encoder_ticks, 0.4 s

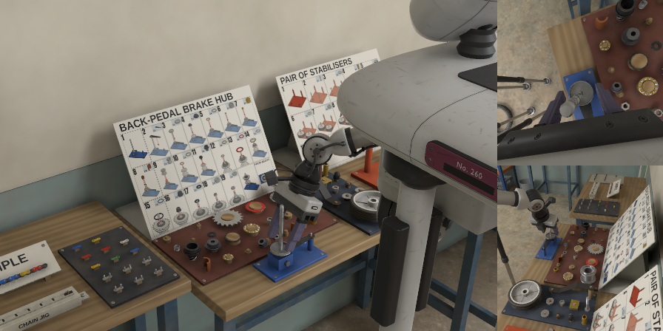R joints 74 103 -107 128 -70 51 -48, 605 9 69, 0 42 -91, 100 1 0, 57. Torso joints 658. Camera -443 791 948, 74 -49 -47, -55 -84 1
2886,3216,835,3501,1250,2627,1500,57,658

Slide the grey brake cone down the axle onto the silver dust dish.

2921,3271,974,3503,1373,2711,1493,57,658
